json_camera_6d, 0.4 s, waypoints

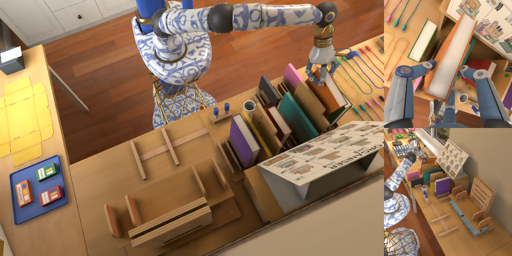R 492 -178 984, 26 75 61, -91 39 -10, 25, tips 0 -33 147, 9 12 141, -7 11 140. Base. Camera 1129, -9 -42 -90
{"arm": {"position": [0.492, -0.178, 0.984], "rotation": [0.313, 0.529, -0.789, -0.915, 0.391, -0.100], "gripper": 0.025, "thumb": [0.000, -0.033, 0.147], "index": [0.009, 0.012, 0.141], "middle": [-0.007, 0.011, 0.140]}, "base": [0.000, 0.000, 0.000]}

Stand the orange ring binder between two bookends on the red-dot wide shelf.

{"arm": {"position": [0.488, -0.215, 0.935], "rotation": [0.363, 0.502, -0.785, -0.885, 0.448, -0.122], "gripper": 0.010, "thumb": [0.000, -0.006, 0.135], "index": [0.005, -0.005, 0.134], "middle": [-0.004, -0.006, 0.134]}, "base": [0.000, 0.000, 0.000]}
